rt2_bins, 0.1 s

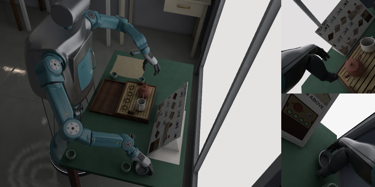R 565 -362 23, 0 0 -100, 97 -25 0, 80, tips 15 -1 125, 21 94 126, 4 94 125. L 478 222 219, 0 0 -100, -97 25 0, 62, tips 15 -8 124, 21 -85 126, 4 -85 125. Base. Camera 602 -1047 1280, -9 70 -71, 97 21 8

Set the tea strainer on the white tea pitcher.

0 128 128 128 128 128 128 43 128 128 128 128 127 128 128 127 128 128 128 128 128 128 128 91 128 128 128 128 128 128 128 128 128 128 128 128
